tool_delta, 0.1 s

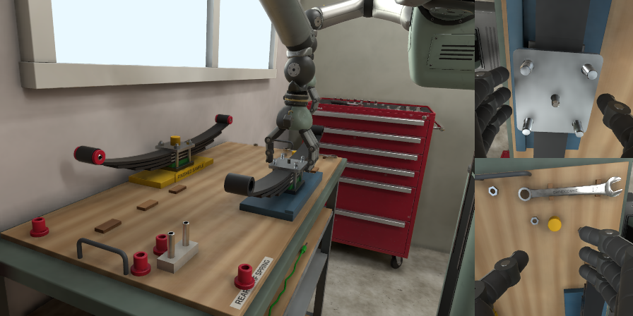R 241 152 1285, 1 100 1, 91 -1 -41, 54, tips 0 -36 145, 23 35 147, 0 35 146, -23 35 146. L 151 238 888, -2 100 -1, -91 -1 41, 93, tips 0 56 145, 23 -54 147, 0 -54 147, -23 -54 147. Base. Camera 343, 1 26 97, 100 -5 0

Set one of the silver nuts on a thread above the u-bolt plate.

R500500500500500500501t500499500i500501500m500501500r500501500 L499500490500500500501t500500500i500500500m500500500r500500500 B500500500
